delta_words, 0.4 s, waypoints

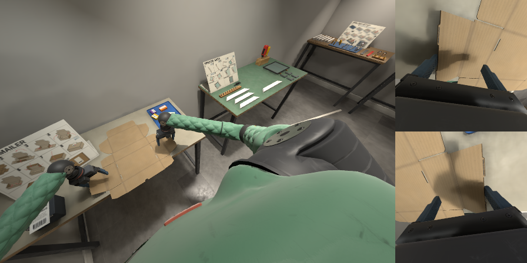R -224 790 529, -15 98 -11, 79 18 58, 101. L -589 790 257, 15 98 11, 79 -19 59, 101. Base. Camera 844, 0 79 62, 100 -1 0

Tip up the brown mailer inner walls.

R left 40 up 32 near 30 tipnear 3 tipleft 3 close 1 L right 40 up 32 away 29 tipaway 3 tipright 4 close 1 B500500500
